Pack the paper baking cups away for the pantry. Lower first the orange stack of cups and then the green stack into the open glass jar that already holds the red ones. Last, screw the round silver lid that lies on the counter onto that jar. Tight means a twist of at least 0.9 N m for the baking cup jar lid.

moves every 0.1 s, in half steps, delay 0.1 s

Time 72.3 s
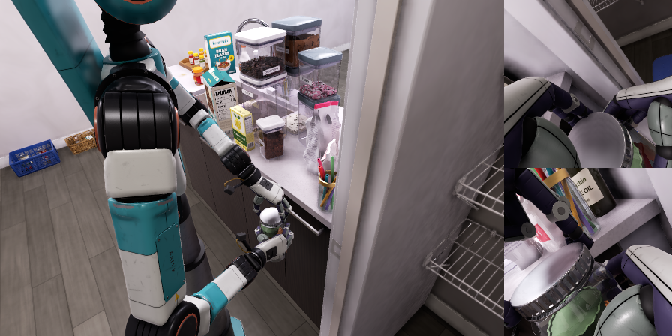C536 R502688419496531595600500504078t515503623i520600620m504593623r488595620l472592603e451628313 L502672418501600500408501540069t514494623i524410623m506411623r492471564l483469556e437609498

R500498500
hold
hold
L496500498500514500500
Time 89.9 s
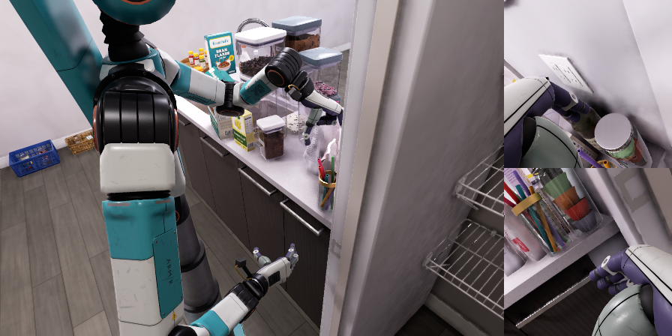C536 R502687397496531595600500504093t515490622i521603619m503605623r488605619l471602598e455620298 L542606422502599485400501493090t515505622i523401621m506400623r492468579l482468571e474600486

L503500504
hold
L499498504
L498500502
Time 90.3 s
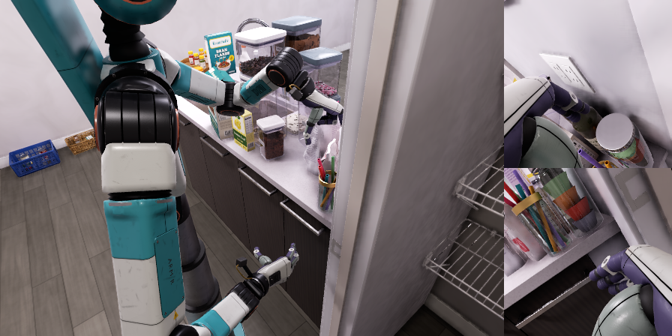C536 R503687398496531595600500504093t515490622i521603619m503605623r488605619l471602598e456620298 L543606423502599485400500492090t515505622i523401621m506400623r492468579l482468571e474600486

L498500500
L498500498
hold
hold
hold
L500498500
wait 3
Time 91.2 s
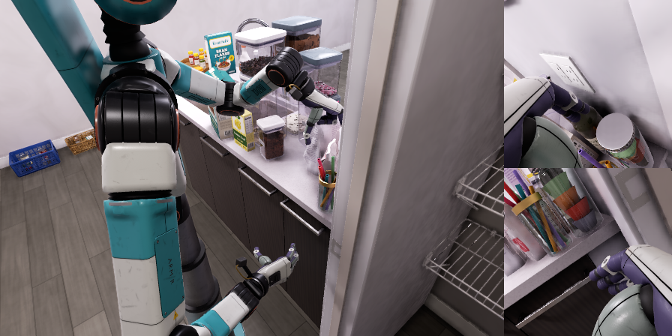C536 R503687398496531595600500504093t515490622i521603619m503605623r488605619l471602598e455620298 L543606423502599485400500492090t515505622i523401621m506400623r492468579l482468571e474600486

hold
hold
hold
hold
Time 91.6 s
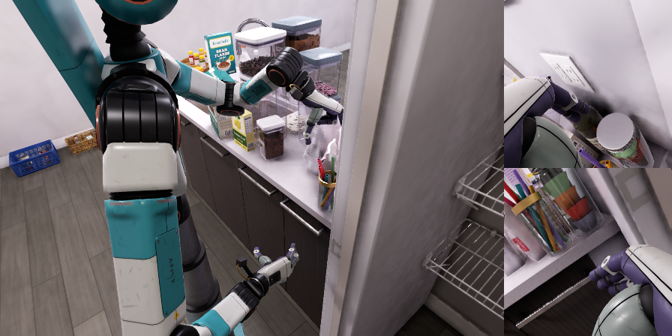C536 R502687398496531595600500504093t515490622i521603619m503605623r488605619l471602598e456620298 L542606423502599485400501492090t515505622i523401621m506400623r492468579l482468571e474600486

hold
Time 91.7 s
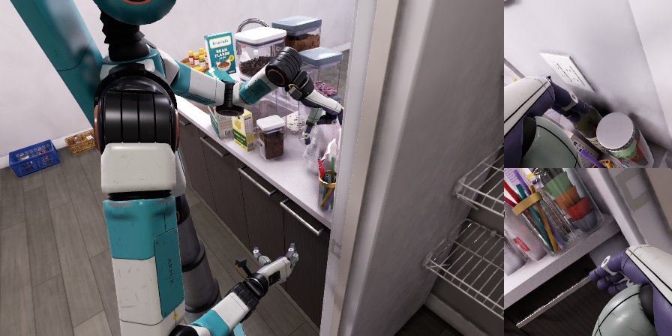C536 R502687398496531595600500504093t515490622i521603619m503605623r488605619l471602598e456620298 L542606423502599485400501492090t515505622i523401621m506400623r492468579l482468571e474600486

hold
hold
hold
hold
L500500500
hold
hold
hold
R500500500
done
